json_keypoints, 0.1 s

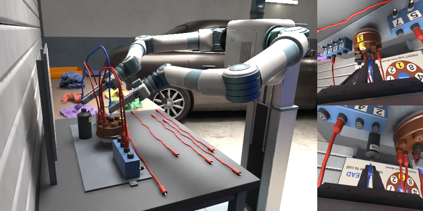R 842 -115 179, 84 7 -54, -9 100 0, 14. L 749 4 166, 79 -29 -54, 35 94 0, 14. Base. Camera 964 982 471, -38 -88 -28, -92 39 2
{"right": {"points": [741.7, -123.6, 244.3, 843.7, -131.8, 179.3, 840.7, -98.2, 179.2]}, "left": {"points": [654.4, 38.9, 231.0, 755.1, 19.7, 166.4, 743.4, -12.0, 166.4]}, "base": [0.0, 0.0, 0.000]}

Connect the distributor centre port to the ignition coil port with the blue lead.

{"right": {"points": [740.7, -122.9, 240.4, 842.2, -124.5, 175.6, 840.4, -104.4, 175.5]}, "left": {"points": [653.9, 39.9, 227.5, 752.1, 14.2, 162.7, 745.1, -4.7, 162.8]}, "base": [0.0, 0.1, 0.000]}
